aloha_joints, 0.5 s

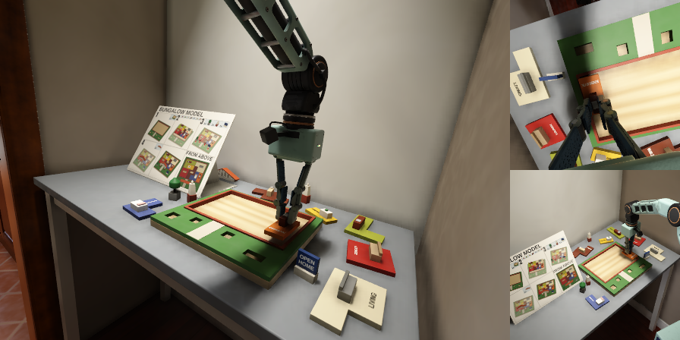R joints 14 49 13 72 -13 60 -14, 636 -67 78, 0 -1 -100, -26 97 -1, 15. Torso joints 338. Base. Camera 255 -361 283, 66 71 -24, 74 -66 10
[0.240, 0.856, 0.234, 1.261, -0.220, 1.051, -0.239, 0.11, 0.338, 0.000, 0.000, 0.000]

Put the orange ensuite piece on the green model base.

[0.242, 0.868, 0.236, 1.269, -0.217, 1.029, -0.240, 0.00, 0.338, 0.000, 0.000, 0.000]
